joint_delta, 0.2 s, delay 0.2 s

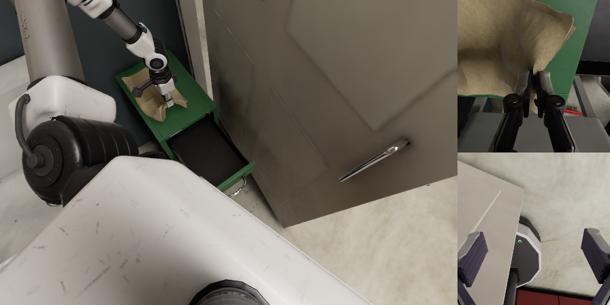R joints 114 0 94 0 -19 0, 564 -248 763, 0 0 -100, 0 -100 0, 96. L joints 118 57 107 -90 -27 21, 367 518 707, -7 2 -100, -27 -96 0, 6. Torso joints 634. Camera 102 36 1421, 30 23 -93, 60 -80 0

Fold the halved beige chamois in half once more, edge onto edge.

L589551434625364305501
